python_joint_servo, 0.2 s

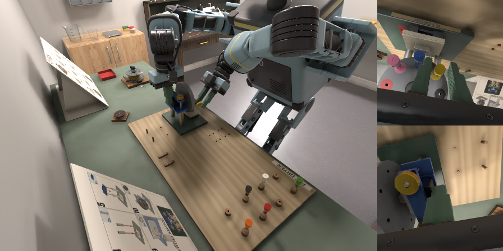R joints 130 10 -98 68 -78 88 -33, 587 -38 134, 0 0 -100, 100 1 0, 0. L joints 140 5 -115 123 55 -83 126, 462 -6 90, 71 1 -71, -1 100 0, 25. Torso joints 382. Base. Camera 856 522 522, -41 -65 -64, -83 55 -3
right.servo_j([2.267, 0.176, -1.707, 1.195, -1.360, 1.544, -0.578])
right.gripper.move(0.000)
left.servo_j([2.436, 0.080, -2.012, 2.141, 0.961, -1.444, 2.206])
left.gripper.move(0.025)
torso.move(0.382)
base.move(0.000, 0.000, 0.000)

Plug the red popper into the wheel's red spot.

right.servo_j([2.272, 0.179, -1.704, 1.200, -1.358, 1.547, -0.576])
left.servo_j([2.474, 0.066, -1.978, 2.184, 1.015, -1.479, 2.229])
torso.move(0.381)
